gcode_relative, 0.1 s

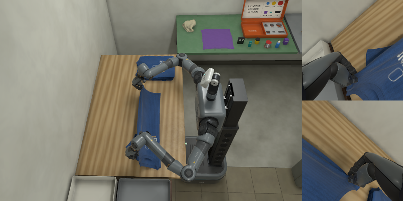R 559 -287 129, -31 -1 -95, 95 0 -31, 0, tips 16 37 124, 24 51 125, 6 51 125, -13 48 121. L 555 294 129, -32 0 -95, -95 0 32, 0, tips 16 -35 124, 24 -51 125, 6 -51 125, -13 -48 121. Base. Camera 347 994 1758, 6 -58 -81, -100 -3 -5

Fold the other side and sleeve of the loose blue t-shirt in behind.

T1 G91 G1 X7.4 Y0.2 Z-6.2 A0.3 B-0.2 C0.0 S0.0
T2 G91 G1 X7.3 Y1.0 Z-6.3
